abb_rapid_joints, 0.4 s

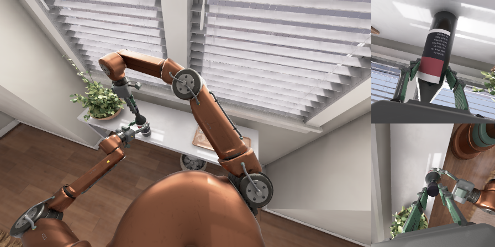R joints 119 25 -112 43 -46 86 142, 679 23 306, 0 1 -100, -95 30 0, 33. L joints 51 53 -62 112 31 -25 37, 680 21 142, 57 -70 -42, 78 63 0, 73. Torso joints 374. Camera 102 -32 863, 50 -25 -83, -45 -89 0
T_ROB_R: MoveAbsJ [118.9,24.6,-112.2,43.0,-45.5,86.1,141.6], vmax, fine, tool0;
T_ROB_R: g_MoveTo 33.2;
T_ROB_L: MoveAbsJ [50.7,52.8,-62.1,111.9,31.4,-25.3,37.2], vmax, fine, tool0;
T_ROB_L: g_MoveTo 73.3;
Set_torso [374.0];

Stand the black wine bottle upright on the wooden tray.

T_ROB_R: MoveAbsJ [118.8,24.6,-112.3,42.9,-45.5,86.2,141.8], vmax, fine, tool0;
T_ROB_R: g_MoveTo 0.0;
T_ROB_L: MoveAbsJ [50.7,52.9,-62.1,111.9,31.5,-25.3,37.2], vmax, fine, tool0;
T_ROB_L: g_MoveTo 112.5;
